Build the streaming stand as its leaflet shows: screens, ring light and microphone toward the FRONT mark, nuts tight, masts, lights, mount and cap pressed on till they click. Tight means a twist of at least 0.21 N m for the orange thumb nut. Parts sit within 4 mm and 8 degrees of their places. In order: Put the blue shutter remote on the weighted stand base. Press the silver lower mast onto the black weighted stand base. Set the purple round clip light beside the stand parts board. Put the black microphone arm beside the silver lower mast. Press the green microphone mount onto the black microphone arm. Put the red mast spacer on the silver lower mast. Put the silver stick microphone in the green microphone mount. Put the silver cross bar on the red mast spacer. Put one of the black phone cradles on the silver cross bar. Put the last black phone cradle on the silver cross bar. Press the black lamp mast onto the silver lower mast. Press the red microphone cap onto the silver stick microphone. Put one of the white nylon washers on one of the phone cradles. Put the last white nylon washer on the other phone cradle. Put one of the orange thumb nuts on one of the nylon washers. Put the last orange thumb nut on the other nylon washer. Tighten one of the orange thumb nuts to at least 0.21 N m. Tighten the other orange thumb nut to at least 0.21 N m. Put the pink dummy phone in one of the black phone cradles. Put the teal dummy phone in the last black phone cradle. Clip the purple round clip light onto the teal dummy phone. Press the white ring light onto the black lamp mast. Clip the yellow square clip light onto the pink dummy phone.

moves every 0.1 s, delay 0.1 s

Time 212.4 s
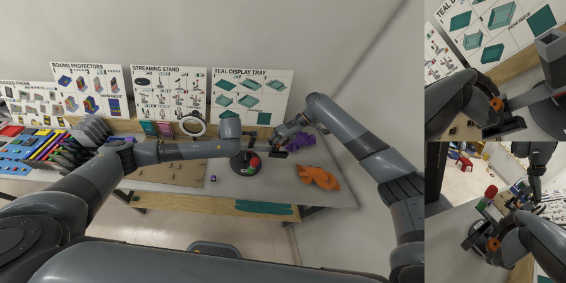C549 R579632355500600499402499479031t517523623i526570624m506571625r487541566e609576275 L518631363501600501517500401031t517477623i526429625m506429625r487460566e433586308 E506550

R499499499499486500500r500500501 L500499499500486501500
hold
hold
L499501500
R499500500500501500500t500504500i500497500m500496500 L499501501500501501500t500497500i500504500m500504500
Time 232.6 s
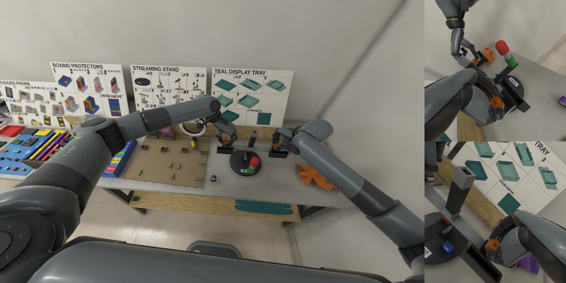C549 R578633355500600498500502600021t517529623i525565625m506566625r487541559e613593248 L517631363499600502405498532020t517471623i525435625m506434625r487459558e430570315 E506550

R500500501500550499500t501517495r500501499 L500499500499530500500
R499500500500541499500 L500499499500516500500
R499500500500530499500 L499499499500505501500t501486497i499508498m500509497
R499500500500516500500 Lt500489497i500507498m500507497
Rt502514496i499493498m500491497r500501499 Lt501488497m500508497
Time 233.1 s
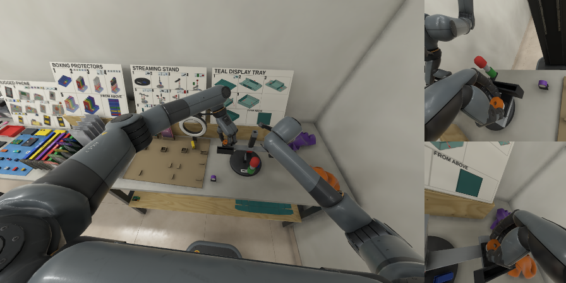C549 R578632356500600500573500568021t516528623i525564625m506566625r487542557e598604258 L517631363500600502431499572020t517472623i525435625m506434625r486458556e445569317 E506550

Rt503512497i500494498m500492497 L500499499500500500500t501486496i499508497
Rt503514496i499493498m500491496 Lt501484495i499509497m500509496
Rt502512497i500495498m500493497 Lt501490498i500505499m500506498
R499499499499498500500t501504499i500498499m500498499 L499499500500498500500t500497500i500502500m500502500
R499499498499496500500t500499500i500501500m500501500 L499499501500495500500t500501500i500499500m500499500
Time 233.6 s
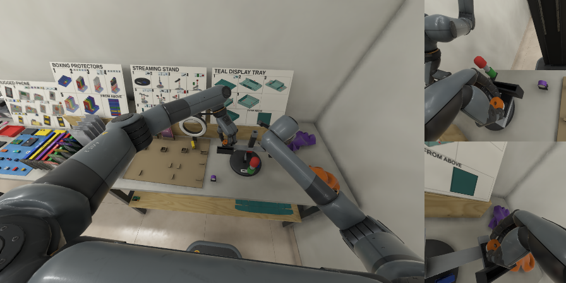C549 R578633356500600500576500565022t516528623i525565624m506567625r486543556e597605259 L517631363500600502431499572021t516472623i525435625m506434625r486458556e445569317 E506550

R499499498500491500500i500501500m500501500 L499499501500491500500t500501500i500499500m500499500
R499499499500485500500t499498500i500502500m500502500 L500499500500485500500t500502500i500498500m500498500
R499499500500478500500t499498500i500502500m500502500 L500500499500477500500t500502500i500498500m500498500
R500499499500473500500t500497500i500503500m500503500 L500500499500472499500t500503500i500497500m500497500e467501495
R501499499501475500500i500503500m500502500r500499501 L500500499500476499500i500497500
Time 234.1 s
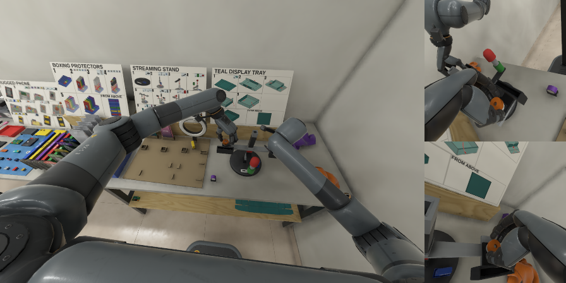C549 R577632355500600499554501584027t515525623i525568624m506570625r486543556e601603255 L517631363499600501412498548027t516475624i525432625m506431625r486458556e437570316 E506550

R501500499501482500500m500501500r500498504 L500499499500483499500r500500501
R500500500500491500500t501499500r500499505 L500500500500491500500m500500499r500501504
Rr500499505 Lt501500500r500502506
Rr500499504 Lr500502507
R500500500500500501500 Lr500501505
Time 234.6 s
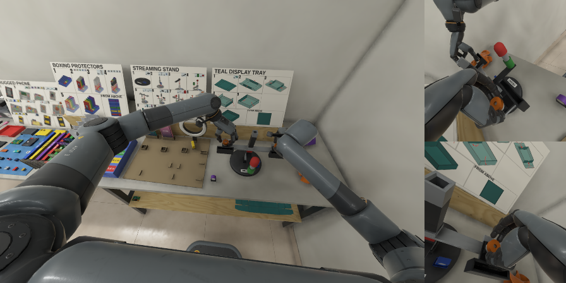C549 R577632355501600499534501594031t516524623i526570624m506571625r487541562e606600251 L517631363499600501404499528031t516477624i526430625m506429625r487459561e429570314 E506550

Lr500500504
hold
hold
Lr500500501
R501500500
hold
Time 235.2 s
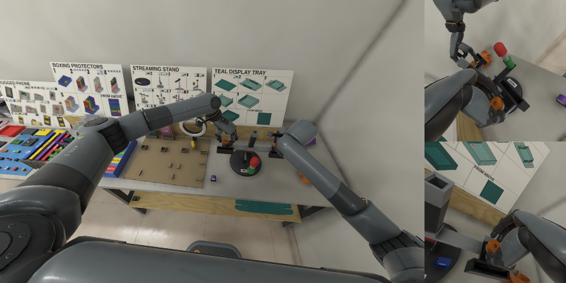C549 R577632355500600499534501594031t517523623i526570624m506571625r487540564e607600251 L517631363499600501404499528031t517477624i526430625m506429624r487460566e429570314 E506550

hold
hold
R500501499500504500500t500505500i500496500m500494499r500500503e501499501 L501500500500503500500t500495500i499506500m500505500
R501501499500510500500t500509500i499491500 L501501500500509500500m500510500
R501500500500522500500t500506501i499494501m500495500 L500500501500522500500t500495500i499506500m500505500
R500500500500532499500t500499500i500501500m500499500 L500500501500532500500t500499500i500502500m500500499
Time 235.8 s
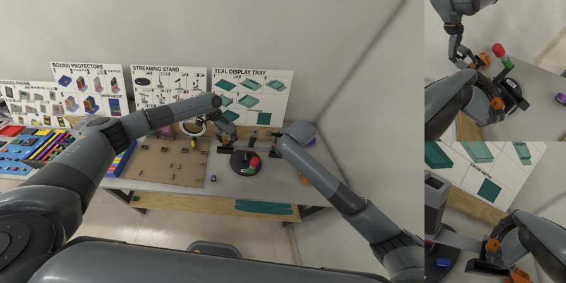C549 R578633355500600499540501591024t516527623i525567625m506567624r487540566e606600252 L517631363499600501406499534024t517474624i525434625m506433625r487460567e431570315 E506550

R500501501500530499500t502506498i500499499m500497499r500500499 L500501501500530500500t500493498i500505498m500502498r500500499
R500501500500522500500t503514496i500496498m500494497r500500497 L500500500500522500500t501486496i499508497m500506497r500500497
R499500499500511500500t503518495i499492498m500492497 L500499499500512500500t501481495i499510497m500508498
R499499500r500500497 Lt501482495r500500497
Rt503515496r500500497 Lt500485496i499509498m500506498r500500497
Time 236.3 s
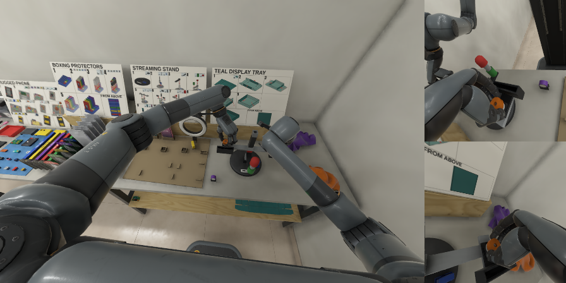C549 R578633355500600500576500565022t516528623i525566624m506567624r487540564e597605258 L517631363500600501430499572022t517473623i525435625m506435624r487460564e446569317 E506550

R500499500t503517495i499491497m500491497 Lt501483495i499510497m500507497r500500497
R500499500500501500500r500500497 Lt501482495r500500497
Lr500500497
Rt504517495i499492498r500501497
Lr500499498
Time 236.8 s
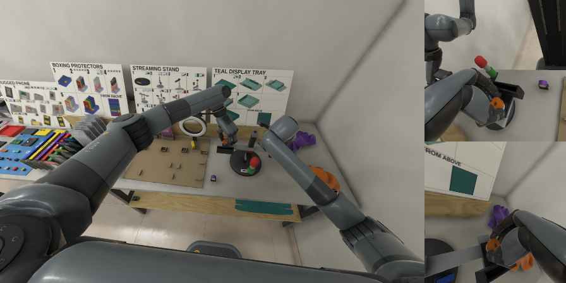C549 R578633355500600499576500564021t515528623i525565624m506566624r487540560e597605259 L517631363500600501431499572021t517473623i525435625m506435624r487460560e446569317 E506550

hold
Rr500501498
Lr500499499
hold
R500499499500499500500t502509498i500496499m500496499 L501499500500499500500t500491498i500505499m500503499
R500499498500497500500t500499500i500499500m500499500r500499501 L501499500500498500500t500501500i500501500m500501500r500501501
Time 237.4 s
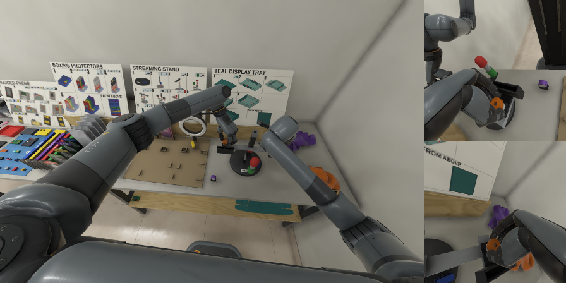C549 R578633355500600499576500565021t516528623i525565624m506566624r486542556e597605259 L517631363500600501430499572021t517473624i525435625m506435624r487458557e446569317 E506550

R500499498500493500500i500501500m500501500 L501499500500494500500i500499500m500499500
R500499499500488500500t500499500i500502500m500502500 L501499500500488500500t500501500i500498500m500498500e486499500
R500500499500478500500t500499500i500502500m500502500 L500500500501476500500t500501500i500497500m500497500
R500500499500464500500t500498500i500502500m500503500e527484480 L500500499501460500500t500502500i500497500m500497500
R500499499500458500500t500497500i500502500 L499500499500452500500i500497500
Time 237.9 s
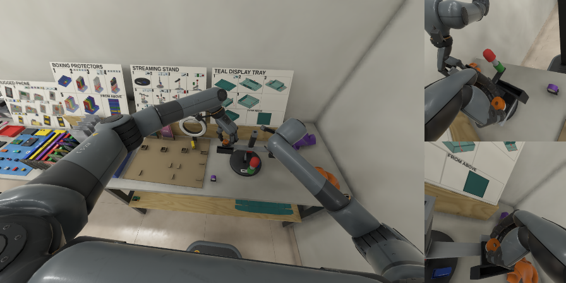C549 R578633355500600499555501584026t516526623i525568625m506569625r487541557e601603255 L518631363499600502412498548027t517476624i525432625m506433624r487459558e439569316 E506550

R500498498500459500500m500501500 L499500499500454499500t500501500m500498500
R501499499500462501500 L500501499500457499500i500498500r500500502
R502500500500463501500t499499500 L501501499500458499500r500501505e478505490
R502501500500463501500 L501501499500459500500r500501506
R501500500500462501500t499499500 L501500498501458500500r500500505
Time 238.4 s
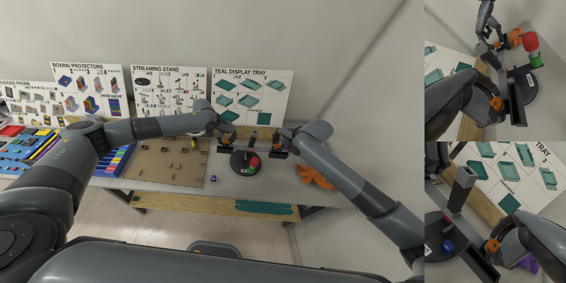C549 R578633354501600499482501598029t516524623i526569625m506570625r487541557e614591247 L518631363498600501406499465031t517477624i526429625m506430624r487460562e419570311 E506550

R502499500500459501500 L501500499501454499500r500500504
R502500500500457501500t500499500r500500502 L501500500501451499500
R501500501500455500500r500499504e495493526 L500500501501448500500
R501500501499453500500t501500500 L500501501501446501500
R501500500499452501500 L501501501501445501500
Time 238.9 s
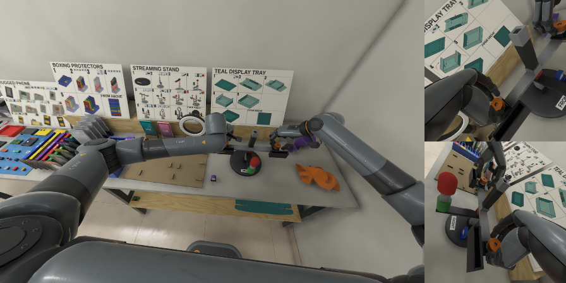C549 R579633354501600499416501554031t516523623i526570625m506571625r487541560e618582255 L518631363500600500470500405031t517477624i526429625m506430624r487460567e422583307 E506550

R501499500499454501500 L501500501501448501500
R500499500499463501500i500501500r500500503 L500499500501458501500
R499500500499474500500 L499500500501470501500e530504500
R499500499499487499500r500500503 L499500499500484501500
Rr500500502
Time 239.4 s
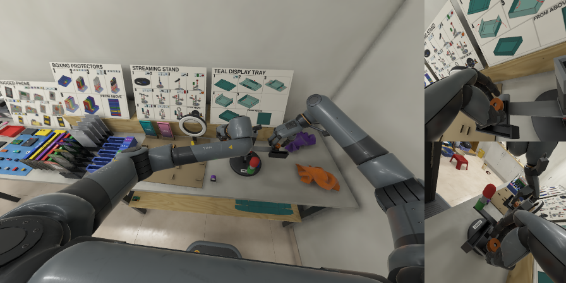C549 R579632354500600499401499489031t516523623i526570625m506570625r487540564e609580273 L518631363501600501545501411031t517477624i526429625m506430624r487460567e443591306 E506550

R500499499500500500500r500500502
Rt501500500
Rr500500501
Rr500500501
hold
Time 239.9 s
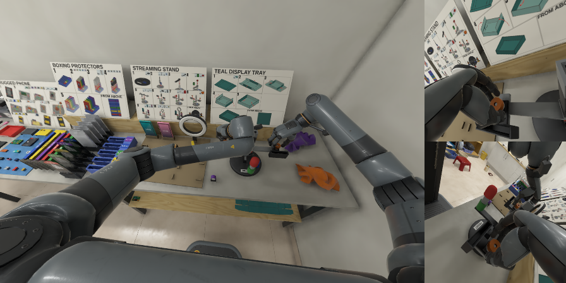C549 R579632354500600499401500489031t517523623i526571625m506570625r487540566e608580274 L518631363500600501546501411031t517477624i526429625m506430624r487460567e444591306 E506550

L499500501
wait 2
Ri500499500m500499500 Lt500499500i500502500
R500501501t500504500i500495500m500495500 L500501499t500494500i499506500m500504501
R500501502m500495500 L500502498
R500501502500501500500t500504500i500495500m500494500 L500501499500501500500t499495500i499507500m500505500
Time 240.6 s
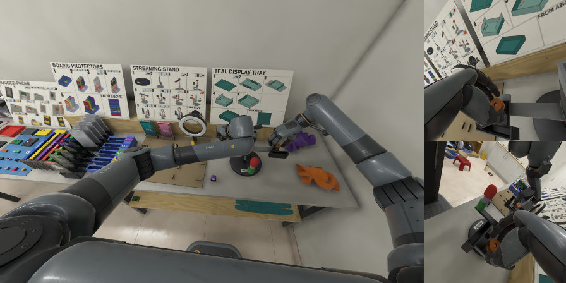C549 R579632355500600499401500489029t517524623i526569625m506569625r487540567e608580274 L518631363500600501546501411028t517476624i525431625m506431625r487460567e444591306 E506550

Rt500504500i500495500m500500499 Lt499501500i499507500m500501500
R501500500500502500500t500499500i500499500m500498499 L500500500500501500500t500492498i500505499m500505498
Rt501513497i500494498m500492497r500500499 L500501500500502500500t502477492i499510496m500511495r500500498
R500500500500502500500t503526491i499487495m500485494r500500497 L500501500500503500500t503470489i499512495m500513494r500500497
R500500500500504500500t503528490i499486495m500484494 L500500500500504501500
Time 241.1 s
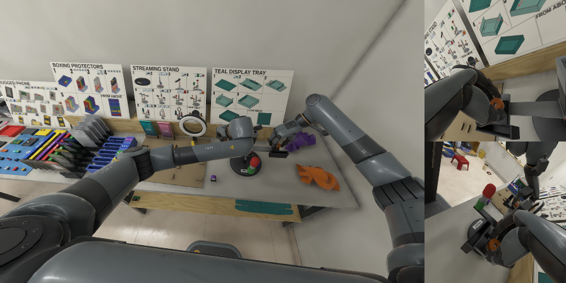C549 R579633355500600499400500491023t517527623i525565625m506567625r487540567e608580274 L518631363500600501544501410021t517473624i525437625m506435624r487460566e444591306 E506550

R500500500500506500500t503528489i499486495m500484493r500500497 L500500500500506501500i499513495m500513495r500500497
R500500500500509499500t504531487i499485494m500482492r500500497 L500500500500509500500t503470488i499515494m500515494r500500497
R500499500500515499500t505534485i499483494m500480491r500500497 L499500499500515500500t503469488i499516494
R500500500500520500500r500500497 L499500500500520500500m500516493r500500497
R500500500501522500500r500500497 L500499500500522500500t503467486i499517494m500517493
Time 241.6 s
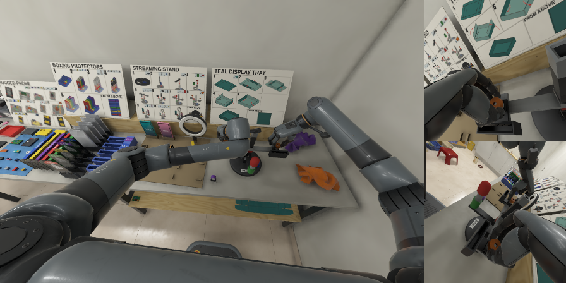C549 R579633355500600498400500507019t516529623i525563624m506567625r487540562e611581270 L518632363499600501529501404019t518471623i525437624m506435624r487460561e439590306 E506550

R500500500501523500500 L500499500500522499500t503463483i498519493m500518492r500499497e477492501
R500500500500523500500r500501498 L499500500500523499500
R501500500500523500500 L499500500500523500500t503464484r500499498
R501500500500523500500 L499500500500523500500r500499499
R501500500501522500500t508534485r500501499 L499500500500522500500
